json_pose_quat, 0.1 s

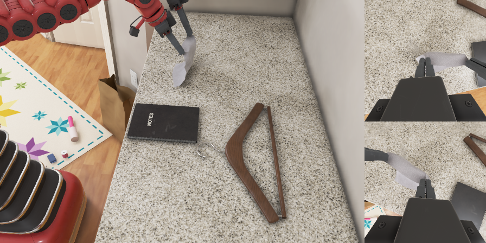R 762 136 142, 48 16 -86, 32 -95 0, 2. L 782 255 143, 42 -19 -89, -6 -98 18, 1. Camera 840 -814 757, -5 71 -70, 100 8 1
{"right": {"position": [0.762, 0.136, 0.142], "rotation": [0.043, -0.952, -0.155, -0.261], "gripper": 0.002}, "left": {"position": [0.782, 0.255, 0.143], "rotation": [0.094, 0.971, -0.011, 0.219], "gripper": 0.001}}

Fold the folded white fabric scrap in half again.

{"right": {"position": [0.755, 0.135, 0.110], "rotation": [0.046, -0.951, -0.167, -0.256]}, "left": {"position": [0.773, 0.255, 0.111], "rotation": [0.091, 0.971, 0.001, 0.220], "gripper": 0.002}}
